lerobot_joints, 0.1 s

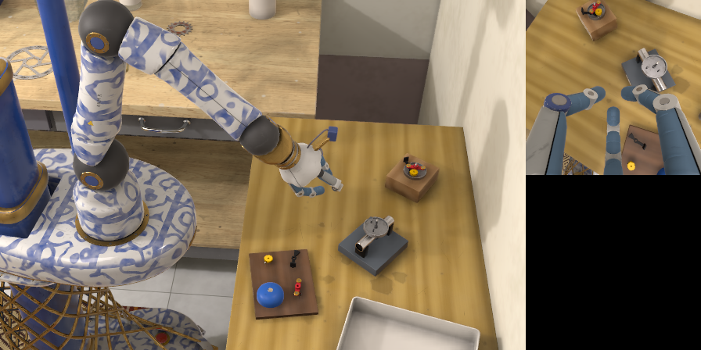R joints 0 4 -1 127 57 29 39, 522 94 1040, 48 39 -78, 16 -92 -36, 25, tips 0 -21 147, 17 10 147, -17 10 147. Torso joints 535. Base. Camera 624 -995 2143, -15 69 -71, 98 21 0
{"j1.pos": 0.1, "j2.pos": 4.4, "j3.pos": -0.8, "j4.pos": 127.2, "j5.pos": 57.1, "j6.pos": 28.6, "j7.pos": 38.8, "grip.pos": 17, "thumb_x.pos": 0.0, "thumb_y.pos": -20.5, "thumb_z.pos": 146.6, "index_x.pos": 17.5, "index_y.pos": 10.0, "index_z.pos": 146.7, "middle_x.pos": -17.4, "middle_y.pos": 10.0, "middle_z.pos": 146.7, "t1.pos": 535.1, "forward.pos": 0.0, "left.pos": 0.0, "turn_left.pos": 0.0}

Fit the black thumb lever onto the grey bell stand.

{"j1.pos": -0.8, "j2.pos": 7.2, "j3.pos": -1.6, "j4.pos": 120.5, "j5.pos": 38.4, "j6.pos": 39.2, "j7.pos": 34.2, "grip.pos": 17, "thumb_x.pos": 0.0, "thumb_y.pos": -20.5, "thumb_z.pos": 146.6, "index_x.pos": 17.7, "index_y.pos": 10.2, "index_z.pos": 146.8, "middle_x.pos": -17.7, "middle_y.pos": 10.2, "middle_z.pos": 146.8, "t1.pos": 535.0, "forward.pos": -0.2, "left.pos": 0.1, "turn_left.pos": 0.0}
